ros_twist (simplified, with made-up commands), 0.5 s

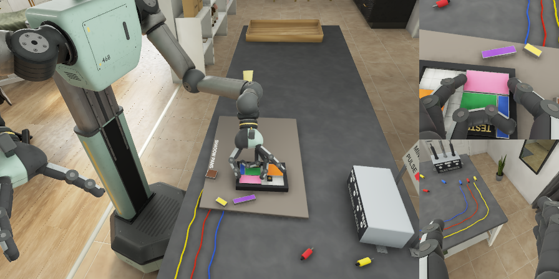R 475 -536 1265, 81 -20 -56, -15 -98 13, 126, tips 0 -75 145, 23 74 147, 0 74 147, -23 74 147. L 648 -82 976, 31 -70 -65, -92 -39 -1, 57, tips 0 35 144, 23 -104 128, 0 -40 148, -23 22 98. Base. Camera 839 -632 1634, -39 65 -66, 89 46 -7

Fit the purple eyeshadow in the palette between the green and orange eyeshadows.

right_twist: {linear: {x: 0.000, y: 0.000, z: 0.000}, angular: {x: 0.00, y: 0.00, z: 0.00}}
right_gripper: {position: 0.126}
right_thumb: {thumb_x: 0.000, thumb_y: 0.000, thumb_z: 0.000}
right_index: {index_x: 0.000, index_y: 0.000, index_z: 0.000}
right_middle: {middle_x: 0.000, middle_y: 0.000, middle_z: 0.000}
right_ring: {ring_x: 0.000, ring_y: 0.000, ring_z: 0.000}
left_twist: {linear: {x: 0.001, y: -0.002, z: 0.009}, angular: {x: 0.00, y: 0.00, z: 0.00}}
left_gripper: {position: 0.058}
left_thumb: {thumb_x: 0.000, thumb_y: -0.014, thumb_z: 0.002}
left_index: {index_x: 0.000, index_y: 0.000, index_z: 0.000}
left_middle: {middle_x: 0.000, middle_y: 0.006, middle_z: -0.002}
left_ring: {ring_x: 0.000, ring_y: 0.000, ring_z: 0.000}
cmd_vel: {linear: {x: 0.000, y: 0.000}, angular: {z: 0.000}}
